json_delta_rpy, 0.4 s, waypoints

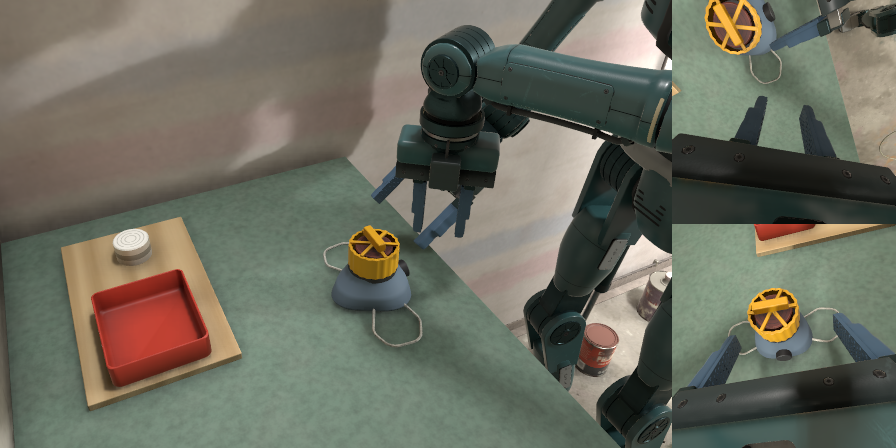R 515 -30 116, 76 9 -64, 14 -99 2, 110. L 524 90 193, -1 1 -100, -85 53 1, 40. Base. Camera 841 607 649, -26 -75 -61, -94 33 0

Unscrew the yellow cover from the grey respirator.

{"right": {"position": {"x": -19.5, "y": 5.4, "z": -56.8}, "rotation": {"roll": 1.2, "pitch": -5.0, "yaw": -1.8}}, "left": {"position": {"x": 32.9, "y": -84.6, "z": -29.7}, "rotation": {"roll": -0.2, "pitch": -0.4, "yaw": 32.2}}, "base": {"forward": 0.0, "left": -0.1, "turn_left": 0.0}}
